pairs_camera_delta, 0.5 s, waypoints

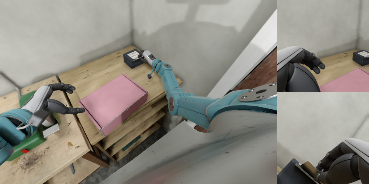R 13 -240 800, -50 -16 85, -35 -86 -36, 0, tips 15 43 124, 21 55 126, 4 55 125. L -207 24 375, 45 9 89, 56 74 -36, 74, tips 16 -2 124, 21 -91 126, 4 -91 126. Base. Head -34 52. Camera 582, 0 -62 -78

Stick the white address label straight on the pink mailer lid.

R: position x=-16 y=-18 z=-90 rotation rx=-2.2 ry=-3.7 rz=-10.7 thumb thumb_x=+1 thumb_y=+5 thumb_z=-2 index index_x=-1 index_y=-6 index_z=-2 middle middle_x=+1 middle_y=-2 middle_z=-1 | L: position x=+0 y=+0 z=+0 grip=+1 thumb thumb_x=+0 thumb_y=+0 thumb_z=+0 index index_x=+0 index_y=+0 index_z=+0 middle middle_x=+0 middle_y=+0 middle_z=+0 | base forward=+0 left=+0 turn_left=+0.0
